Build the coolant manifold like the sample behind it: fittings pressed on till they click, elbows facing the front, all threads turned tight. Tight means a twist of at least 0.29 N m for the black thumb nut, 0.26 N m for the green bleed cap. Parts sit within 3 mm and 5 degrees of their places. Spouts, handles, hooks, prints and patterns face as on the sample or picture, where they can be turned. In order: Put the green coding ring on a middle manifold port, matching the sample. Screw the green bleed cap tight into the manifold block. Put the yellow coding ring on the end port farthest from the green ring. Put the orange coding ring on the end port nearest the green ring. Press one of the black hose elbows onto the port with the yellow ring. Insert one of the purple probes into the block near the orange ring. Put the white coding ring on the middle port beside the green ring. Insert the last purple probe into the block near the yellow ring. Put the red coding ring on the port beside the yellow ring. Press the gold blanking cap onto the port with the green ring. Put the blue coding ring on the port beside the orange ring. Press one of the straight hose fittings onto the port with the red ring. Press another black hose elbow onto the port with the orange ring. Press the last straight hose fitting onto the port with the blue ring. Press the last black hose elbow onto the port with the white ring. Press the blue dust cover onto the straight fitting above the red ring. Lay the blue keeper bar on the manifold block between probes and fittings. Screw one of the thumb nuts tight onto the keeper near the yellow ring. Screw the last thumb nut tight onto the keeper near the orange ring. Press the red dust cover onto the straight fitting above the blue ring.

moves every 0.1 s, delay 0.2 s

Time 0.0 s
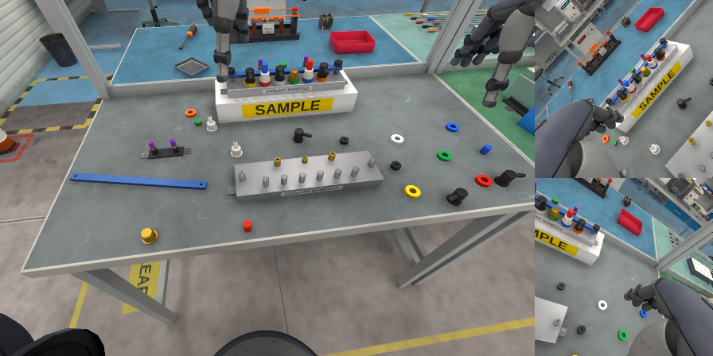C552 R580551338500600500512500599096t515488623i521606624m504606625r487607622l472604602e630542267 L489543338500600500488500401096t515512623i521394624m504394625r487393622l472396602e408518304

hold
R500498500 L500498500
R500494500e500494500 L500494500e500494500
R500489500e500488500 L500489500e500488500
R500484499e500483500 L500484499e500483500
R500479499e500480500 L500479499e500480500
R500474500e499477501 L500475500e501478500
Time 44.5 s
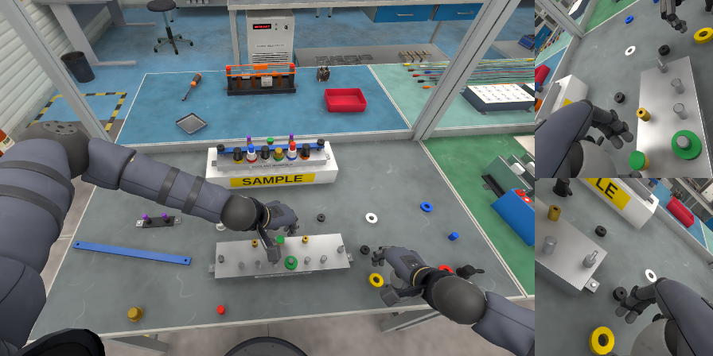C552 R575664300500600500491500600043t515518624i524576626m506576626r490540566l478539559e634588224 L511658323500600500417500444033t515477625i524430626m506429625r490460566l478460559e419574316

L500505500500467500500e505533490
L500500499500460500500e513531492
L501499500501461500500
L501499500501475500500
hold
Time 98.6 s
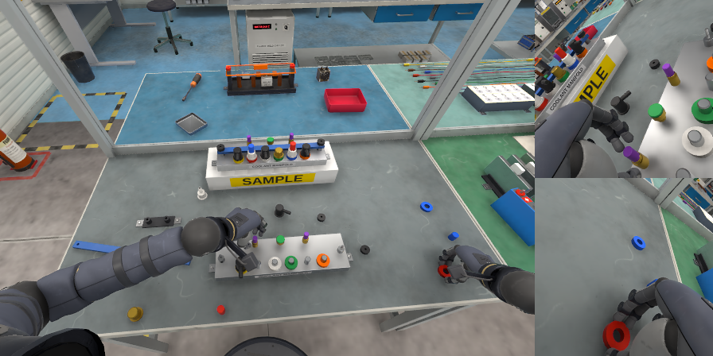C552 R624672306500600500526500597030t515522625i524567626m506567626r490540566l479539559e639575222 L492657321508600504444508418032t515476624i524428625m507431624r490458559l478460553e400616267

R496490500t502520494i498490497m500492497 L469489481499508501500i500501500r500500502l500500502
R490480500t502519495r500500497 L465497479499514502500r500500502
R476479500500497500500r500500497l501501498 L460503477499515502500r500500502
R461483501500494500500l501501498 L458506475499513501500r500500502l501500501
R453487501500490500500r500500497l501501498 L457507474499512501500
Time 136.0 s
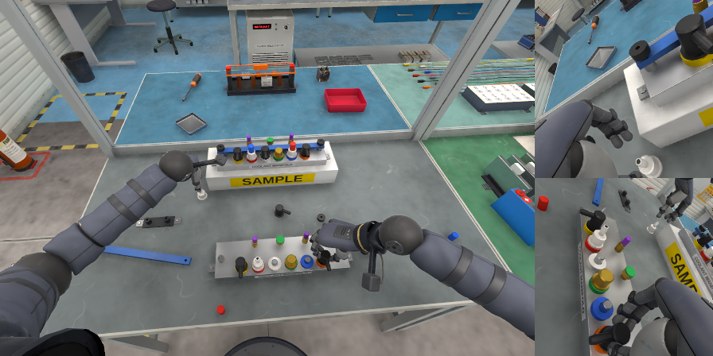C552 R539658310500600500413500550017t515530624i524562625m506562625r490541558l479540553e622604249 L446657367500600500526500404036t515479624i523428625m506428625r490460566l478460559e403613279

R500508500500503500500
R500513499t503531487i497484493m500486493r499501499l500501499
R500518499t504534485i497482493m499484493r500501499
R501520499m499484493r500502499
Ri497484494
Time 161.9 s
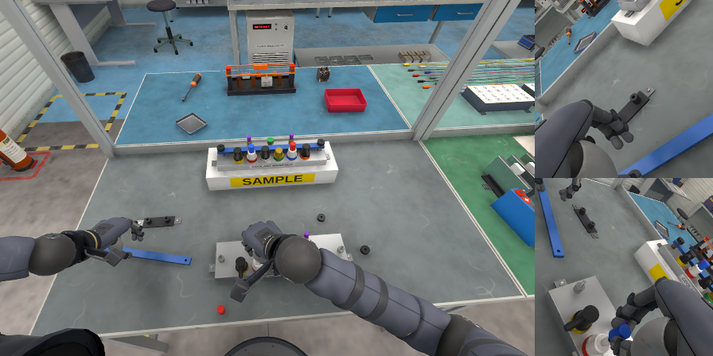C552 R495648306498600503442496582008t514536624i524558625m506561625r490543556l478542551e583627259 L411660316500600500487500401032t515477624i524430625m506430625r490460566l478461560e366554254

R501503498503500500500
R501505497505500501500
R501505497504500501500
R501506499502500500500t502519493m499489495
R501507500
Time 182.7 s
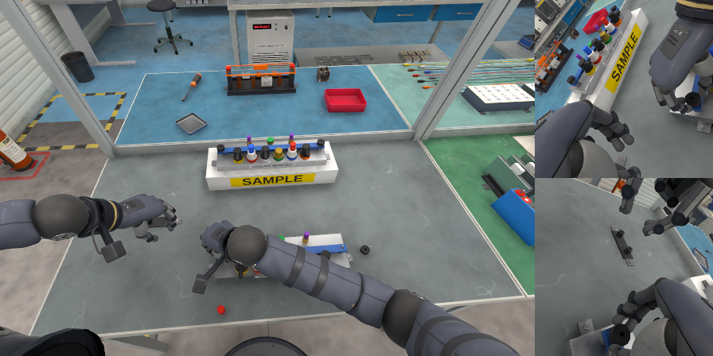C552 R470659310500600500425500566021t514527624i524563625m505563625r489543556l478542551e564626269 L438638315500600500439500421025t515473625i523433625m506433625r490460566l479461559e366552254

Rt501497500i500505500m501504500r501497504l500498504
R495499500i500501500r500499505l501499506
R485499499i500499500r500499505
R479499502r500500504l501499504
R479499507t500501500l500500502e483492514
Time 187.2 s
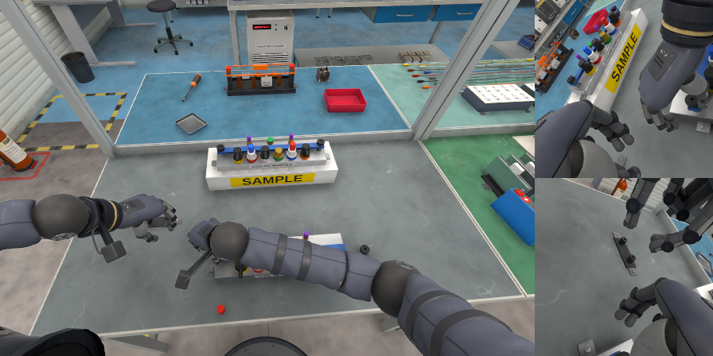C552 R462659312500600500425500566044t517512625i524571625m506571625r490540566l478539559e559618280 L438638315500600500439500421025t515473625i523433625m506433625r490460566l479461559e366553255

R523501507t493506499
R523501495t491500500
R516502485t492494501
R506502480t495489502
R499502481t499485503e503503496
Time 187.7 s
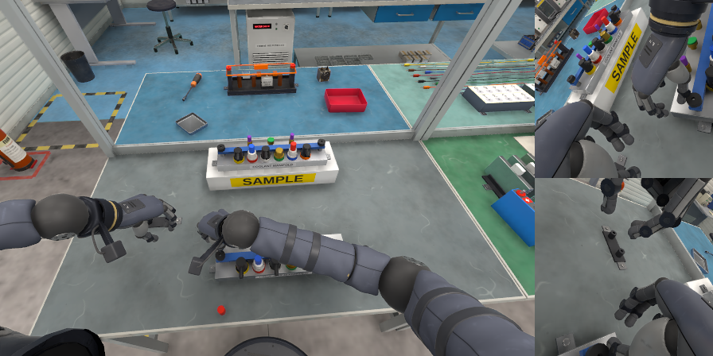C552 R469659316500600500425500567021t515535622i524571625m506571625r490540566l478539559e566618279 L438638315500600500439500421025t515473625i523433625m506433625r490460566l479461559e366552254

R498502486t503481504
Rt508478504
Rt510476504
Rt513475504
Rt516475504
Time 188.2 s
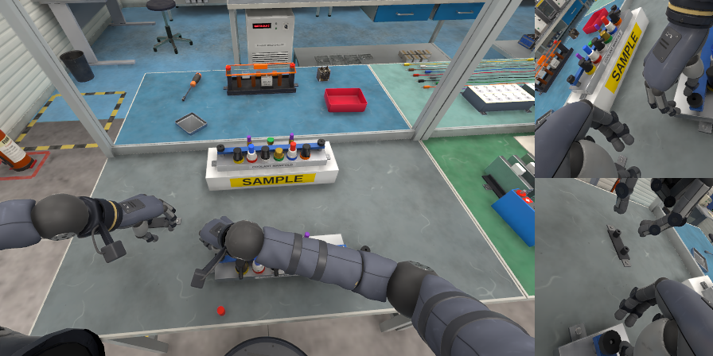C552 R470659312500600501425499566021t504535621i524571625m506571625r490540566l478539559e567618278 L438639315500600500439500421025t515473625i523433625m506433625r490460566l479461559e366552253

R499499501t518479502
R500495518t504502500
R500490521t497512499
R501484512t494513499
R502484494t494513499
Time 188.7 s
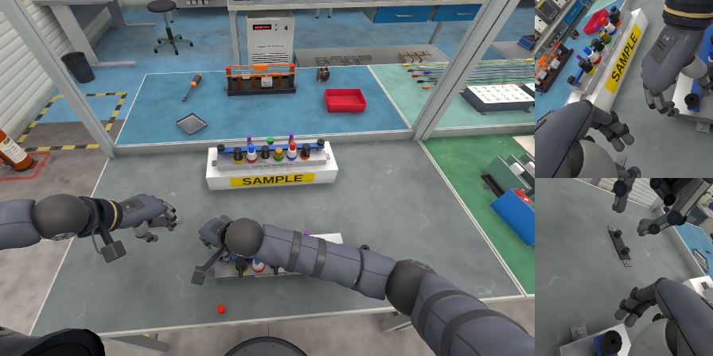C552 R469658316500600500425500566046t521511625i524571625m506571625r490540566l478539559e566617282 L438638316500600500439500421025t515473625i523433625m506433625r490460566l479461559e366552255

R503492476t498506500
R504498476t499502500
R502500488
hold
hold
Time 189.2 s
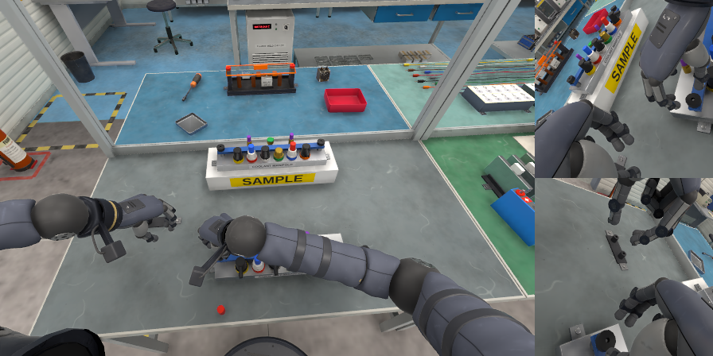C552 R471653310500600500425500566033t515523624i524571625m506571625r490540566l478539559e567618280 L438638316500600500439500421025t515473625i523433625m506433625r490460566l479461559e366552255

hold
hold
hold
hold
hold
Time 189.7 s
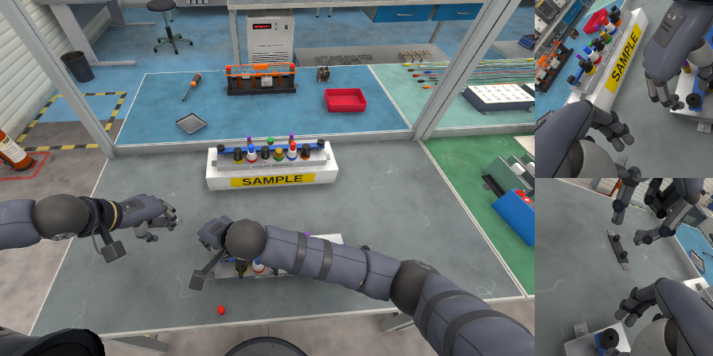C552 R470653310500600500425500566033t515523624i524571625m506571625r490540566l478539559e567618279 L438638315500600500439500421025t515473625i523433625m506433625r490460566l479461559e366552254

R500501500t500501500i500499500
R500510500t500503500i500498500m500499500
R501519499500497500500t501509498i500496499m500496499r500500498l501500498
R501515499500480500500t501500500i500499500m500499500r500501500l501500500
R500506499500462500500t500498500i500501500r500500501
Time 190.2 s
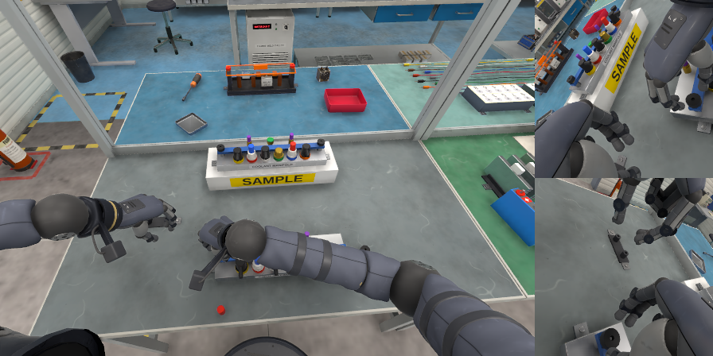C552 R470656310500600500425500566031t515525624i524570625m506570625r490540566l478539559e568619278 L438638315500600500439500421025t515473625i523433625m506433625r490460566l479461559e366552254

R501500501500455500500r500500501l500500501
R501499502499455500500
R500499501499455501500
R499498500499455501500
R499498500500454500500
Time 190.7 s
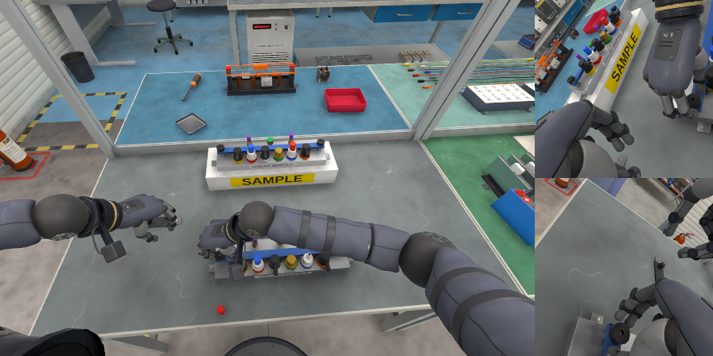C552 R471659310501600500400501500031t515524624i524570625m506569625r490540566l479539559e570604292 L438638315500600500439500421025t515473625i523433625m506433625r490460566l479461559e366552254

R499499500500454500500
R499499500499469501500
R500499499499488501500
hold
hold
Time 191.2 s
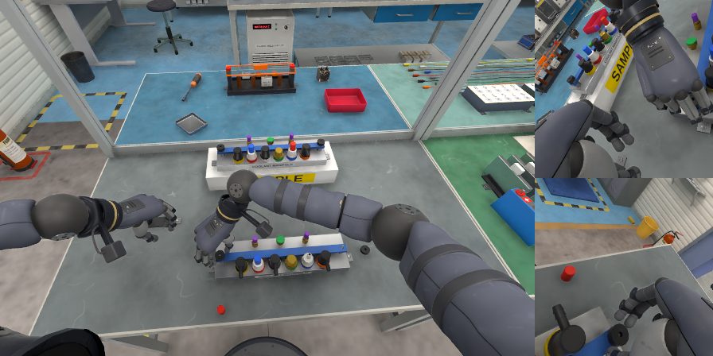C552 R471659310500600499424500435031t515524624i524570625m506569625r490540566l479539559e558599297 L438638315500600500439500421025t515473625i523433625m506433625r490460566l479461559e366552254

hold
hold
R499500501
R499501501
hold
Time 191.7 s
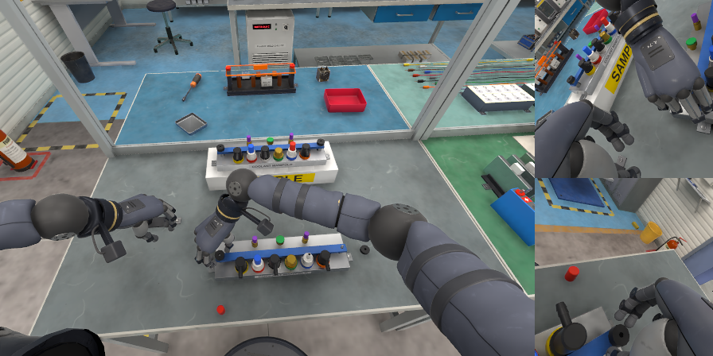C552 R471659310500600500424500435031t515524624i524570625m506569625r490540566l479539559e557599297 L438638315500600500439500421025t515473625i523433625m506433625r490460566l479461559e366552254

hold
Rt500502500i500498500m500498500
Rt500504500i500496500m500496500
Rt500504500i500496500
Rt500504500i500496500m500496500
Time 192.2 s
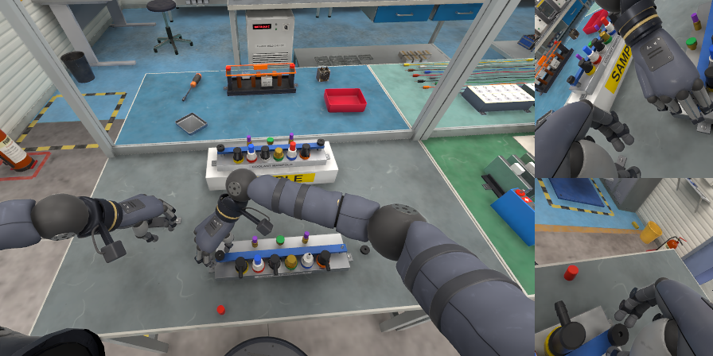C552 R470659310500600500424500435027t515526624i524568625m506568625r490540566l479539559e557599297 L438638315500600500439500421025t515473625i523433625m506433625r490460566l479461559e366552254

Rt500499500i500496500m500496500
Ri500496500m500496500
Ri500495500m500496500
Ri500499500m501500500
Rt501511497i499496498m500496498r500500499l500500499
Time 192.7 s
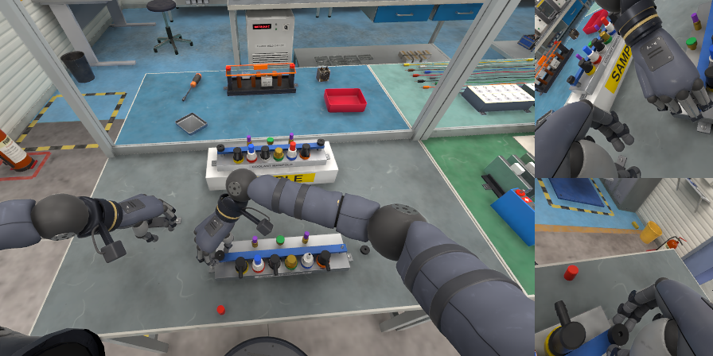C552 R470659310500600500424500435022t515526624i524563626m506562625r490540566l479539559e557599297 L438638315500600500439500421025t515473625i523433625m506433625r490460566l479461559e366552254

R501500501t502524493i498490496m500491495r500500497l500500497
R501500501500501500500t503533487i498484494m499485493
R500500500501517500500i498484494r500500497
R500500500501538500500t504530488i497483494m499485493r500500497l501501498
R501499499500544500500l501501498e532513488
R500499500500539501500t504525491i497486495m499488495r500500497l501501498
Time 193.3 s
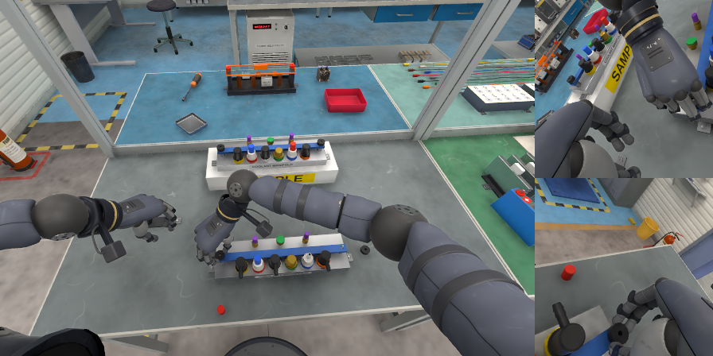C552 R471659310501600500413501450016t514530623i525562625m506561624r490540563l479539557e564601295 L438638315500600500439500421025t515473625i523433625m506433625r490460566l479461559e366552254

R500500500500535500500t505523492i498487496r500500497l500500498
R500500500500534500500t506522492i498488496m500489495l500500498
R500500501500535500500t507525491i498487495m500487494r500501497l500500498
R500500501500535500500t509529488i498486494m500485493l500501498
R500500501500535500500t509531487i497485494m499484492
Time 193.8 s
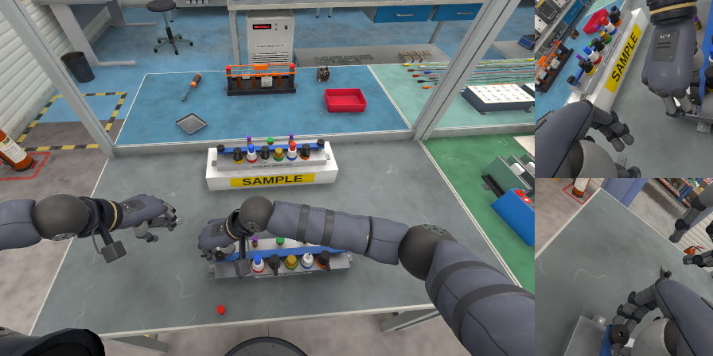C552 R470659310500600500402500519017t511530624i524561625m506562625r490540559l479540553e572609288 L438638315500600500439500421025t515473625i523433625m506433625r490460566l479461559e366553254

R500500501500534500500t510531487m499483492r499501499l500501499
R501499502501524500500i497487495
R501499502501511500500t514531487r500501499
hold
hold
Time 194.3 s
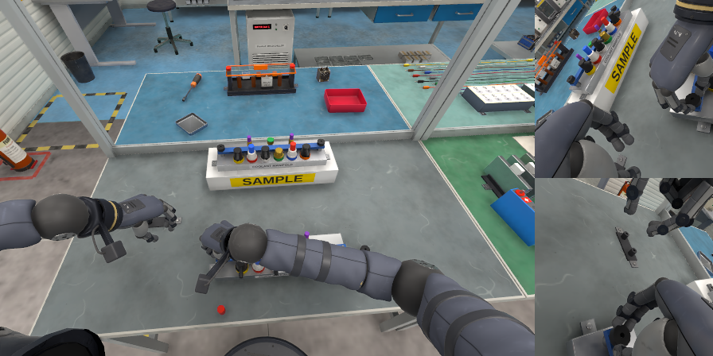C552 R470660310500600500425500566015t508531623i524558624m506563625r490542556l478542551e568619279 L438638315500600500439500421025t515473625i523433625m506433625r490460566l479461559e366553254

R501499502500512499500
R501499502500525499500t516531487m499482491r499501500
R501500502500530500500
R501499501500528500500
R501499501500518499500t517531487
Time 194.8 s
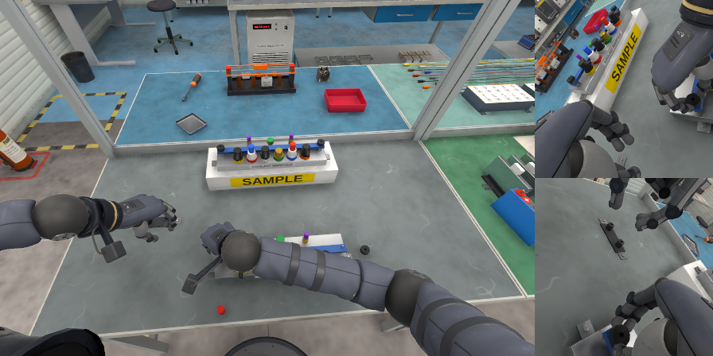C552 R470659310500600500444500583015t509531623i525558624m507562625r490542556l478542551e562623273 L438638315500600500439500421025t515473625i523433625m506433625r490460566l479461559e366553254

Rt518531487i496487495m498481491
Rt520531486
R502499501501501500500
hold
Rt521532485i496487494m502484492
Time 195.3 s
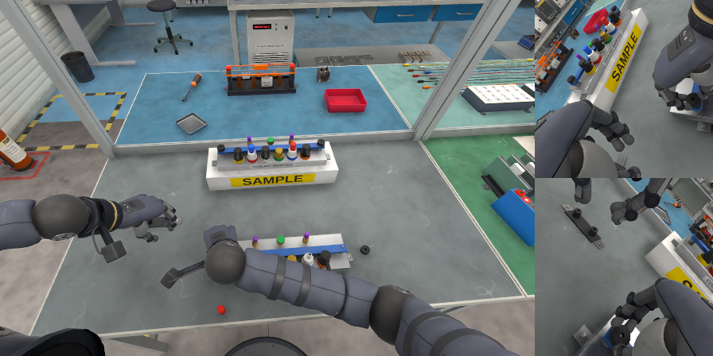C552 R470660310500600500462500592014t508531623i524558624m504561625r490543556l478542551e558625270 L438638315500600500439500421025t515473625i523433625m506433625r490460566l479461559e366553254

Rt515525491i497490496m501488494
Rt506509498i499496499m500495498
Rt500499500i501500500m498500500
Rt500498500i500502500m499502500
Rt501497500i500503500m499503500
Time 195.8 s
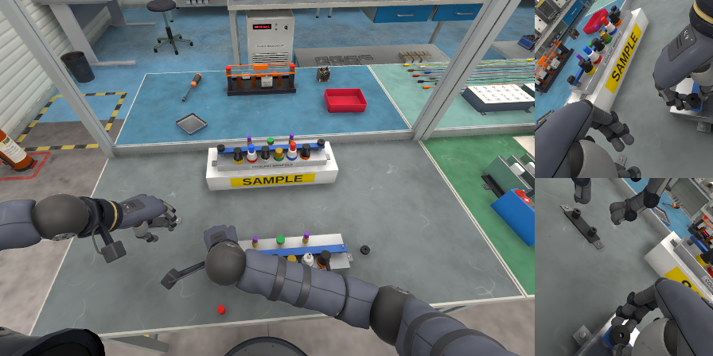C552 R470659310500600500462500593015t508530623i525559625m504562625r490543556l478542551e558625270 L438638315500600500439500421025t515473625i523433625m506433625r490460566l479461559e366553254

Rt502496500i500505500m499504500
Rt504496500i499509500m501504500r500499502l500499501
Rt505497501i499511501m502503500r500498506l501498505
Rt505499501i498508501m503502500r500499504l500499504
Ri499502500r500499503l500499503
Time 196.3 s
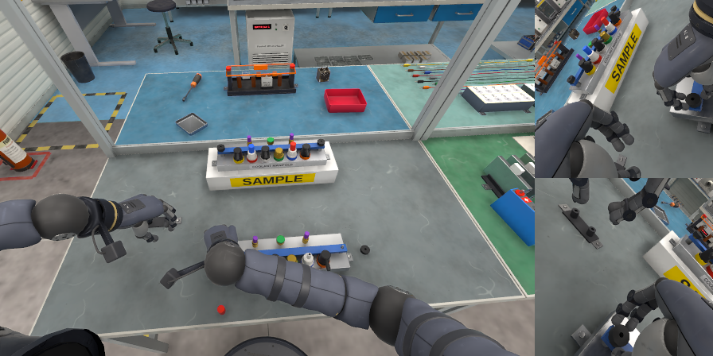C552 R471659310500600501463499593027t510525623i525566625m504567625r490542557l478541552e558625270 L438638315500600500439500421025t515473625i523433625m506433625r490460566l479461559e366553254

R499500499500496500500i500499500m501501500r500500502l500500502
R499500499499480500500i500498500e517491514
R500501499499462500500r500500502l501500502
R501500501500454500500t501500500r500500502
R501500501500453500500r500500502l500500502
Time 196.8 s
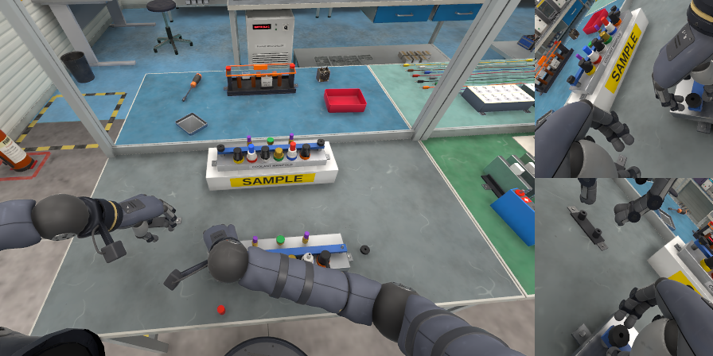C552 R470659310500600500445500583030t514524624i524569625m506569625r490541563l478540557e565621276 L438638315500600500439500421025t515473625i523433625m506433625r490460566l479461559e366553255

R501499500499453501500r500500502l500500502
R500499499499453501500
R500499500500453501500
R499499501500456501500r500499501
R499498501499472501500
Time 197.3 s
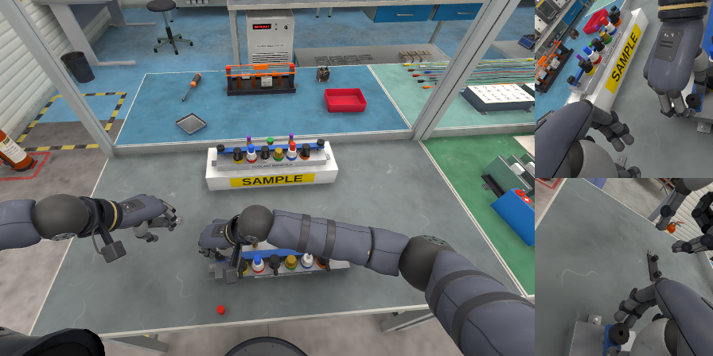C552 R471660310501600500400501510030t515524624i524569625m506569625r490541565l478540559e571604292 L438638315500600500439500421025t515473625i523433625m506433625r490460566l479461559e366552254

R499498500499490501500
hold
hold
R501500499500500500500
R500501500
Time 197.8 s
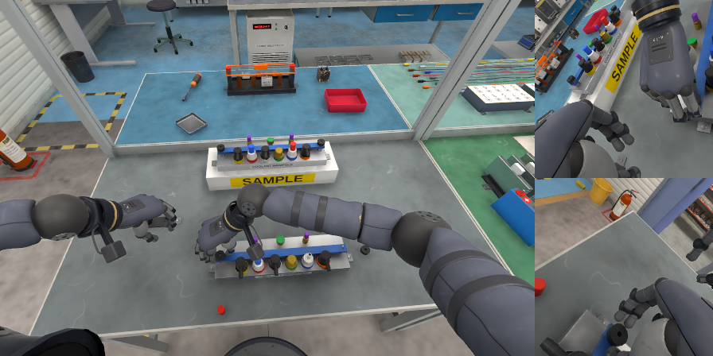C552 R470659310500600500403500476030t515524624i524569625m506569625r490540566l478540560e568601295 L438638315500600500439500421025t515473625i523433625m506433625r490460566l479461559e366552254

Rt500505500i500495500m500495500
hold
Ri500495500m500495500
Rt500499500i500495500m500495500
Ri500495500m500495500
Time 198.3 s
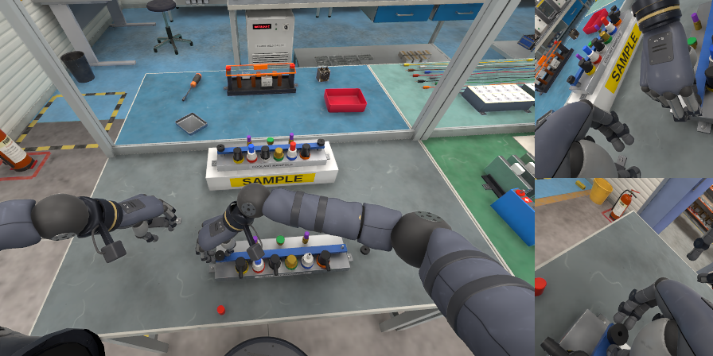C552 R470659310500600500403500476023t515527624i524565625m506565625r490540566l478540560e568601294 L438638315500600500439500421025t515473625i523433625m506433625r490460566l479461559e366553254

Ri500499500m500495500
Rt501512497i499494498m500496498r500500499l501500499
Rt502525492i498489496m500491495r500500497l501500498
Rt503528490i498487495m499490494l501500497
Rt503523492i498488495r500500497
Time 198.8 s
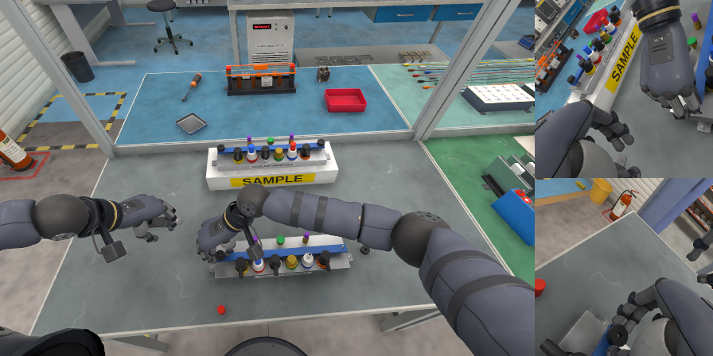C552 R470659310500600500403500476018t515528624i524562626m506560625r490540566l479540559e568601295 L438638315500600500439500421025t515473625i523433625m506433625r490460566l479461559e366553254

R500499500500506500500i498487495r500500497l501500498
R500499500500518500500r500500497l501500498
R501499500500526500500t505526491i498486495m500488495r500500497l500500498
R501499500500529500500t507529489i497485495m500486494r500500497l500500498
R500499500500530500500t509532487i497484494m500483492l500500498
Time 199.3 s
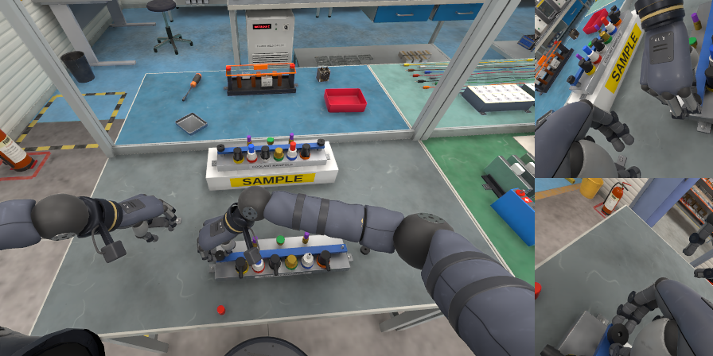C552 R470659310500600500400500493016t511530624i524561625m505561625r490540561l479540555e571603293 L438638315500600500439500421025t515473625i523433625m506433625r490460566l479461559e366552254

R500499501500531500500t512532487r500501497l500501498
R501499501501531500500t514532487l500501498
R501499501501530500500t515532487m498482491
R501499502500525500500
R501499503500513500500t520530487m497480490r500502499l500501499
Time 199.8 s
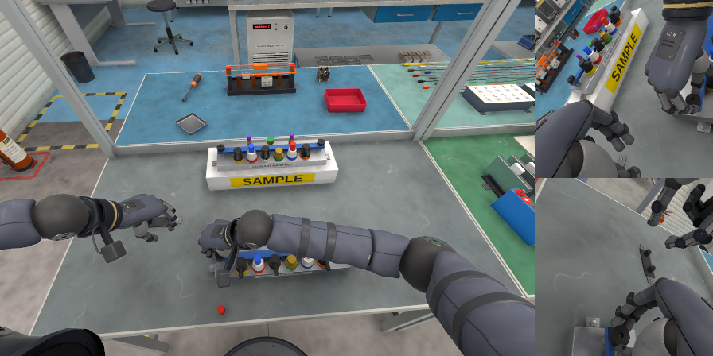C552 R470659310500600500412500547014t506532623i525558625m508563626r490540557l478541552e571614284 L438638315500600500439500421025t515473625i523433625m506433625r490460566l479461559e366552254

R502499503501504499500
Rt524531487i496489495m497479489
hold
Rt515518495i498494497m499488495
Rt501502500i500499500m501499500
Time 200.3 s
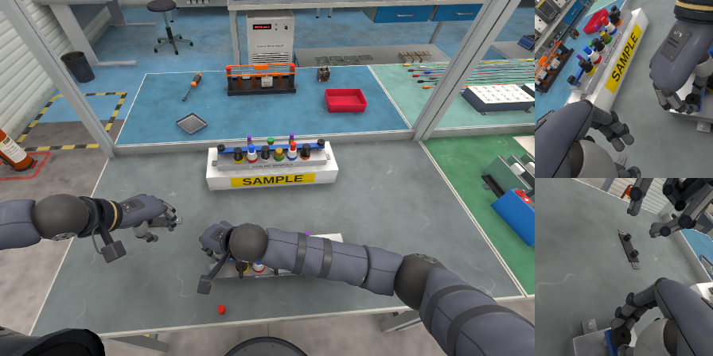C552 R470660309500600500421500561012t504532622i525556624m507562625r490542556l478542551e570616282 L438638315500600500439500421025t515473625i523433625m506433625r490460566l479461559e366552254

Rt500499500i500501500m501501500
Rt500498500i500503500m500502500
Rt501497500i500504500m500503500
Rt504493500i501509500m500506499r500499502l500499501
Rt508494501i501511501m499505499r500499504l500498504
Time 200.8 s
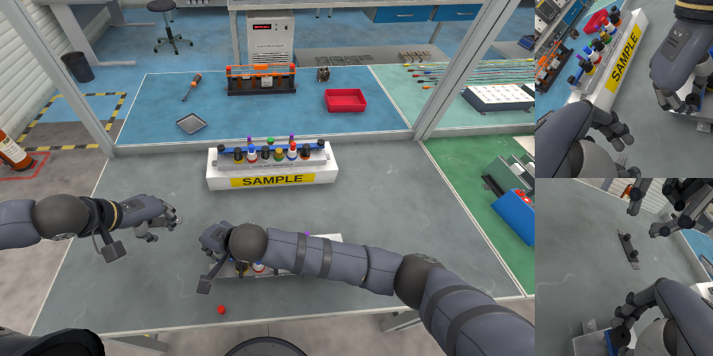C552 R470659309500600500421500561017t502530622i526558624m508566626r490542556l478542551e569616282 L438638315500600500439500421025t515473625i523433625m506433625r490460566l479461559e366553255

Rt509497501i498513501m499502499l500499503
Rt508499501i497506501m499499500r500499506l501499505
Rt505500501i498501500
R499500498500492500500i499498500r500499504l500500503
R500500498500476500500i500498500l500500502
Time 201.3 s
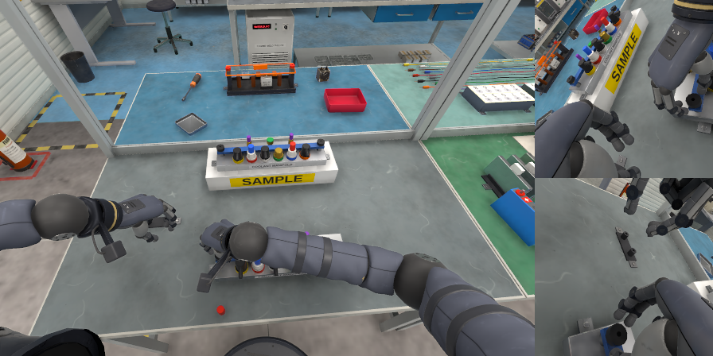C552 R471659310500600500421500562031t513524624i524571625m507569625r490540562l478540556e569616281 L438638315500600500439500421025t515473625i523433625m506433625r490460566l479461559e366552254

R501500500500465500500r500500502l500500502
R501500501499461500500
R500500501499460500500
R499499501500460500500
R499499500500468501500
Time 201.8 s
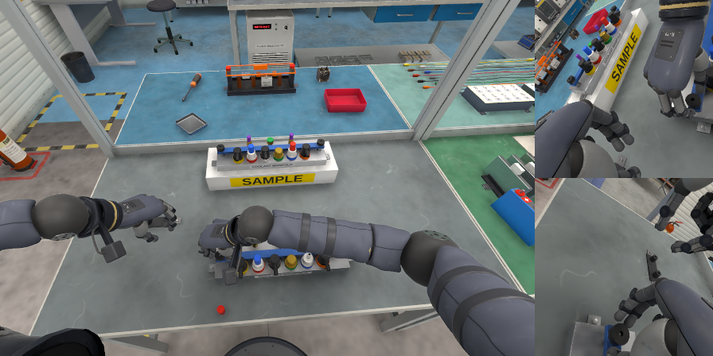C552 R470659310501600500401501513030t514524624i524569625m507569625r490540566l478540559e571603293 L438638315500600500439500421025t515473625i523433625m506433625r490460566l479461559e366552254

R499499499499484501500
hold
hold
hold
hold
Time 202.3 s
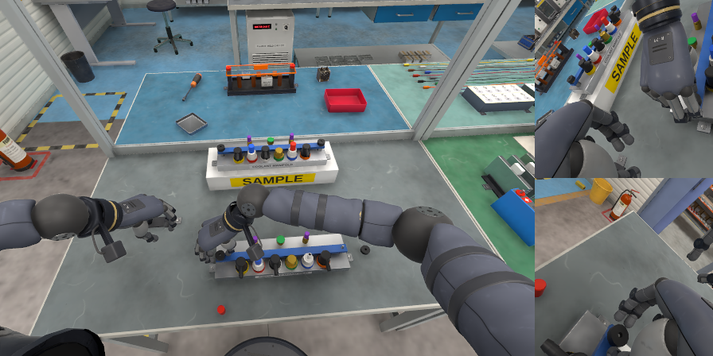C552 R470659310500600500403500476030t514524624i524569625m507569625r490540566l478540559e568599296 L438638315500600500439500421025t515473625i523433625m506433625r490460566l479461559e366552254

Rt501505500i500495500m500495500
hold
Ri500495500m500495500
Rt500499500i500495500m500495500
Ri500495500m500495500
